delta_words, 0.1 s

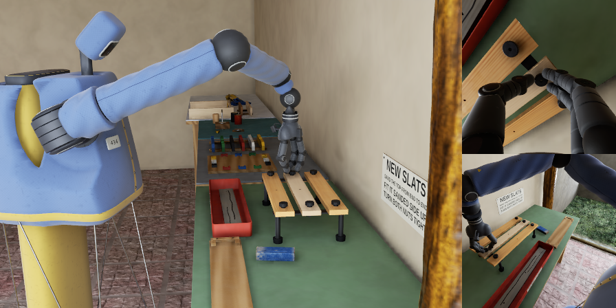R 212 502 1899, 0 100 1, 69 -1 73, 18, tips 0 -20 176, 15 15 177, -15 26 178. Base. Camera 650, -1 23 97, 100 3 0

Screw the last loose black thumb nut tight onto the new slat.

R left 4 up 29 near 1 ccw 1 open 13t500493500i500510501m500504500 B500500500
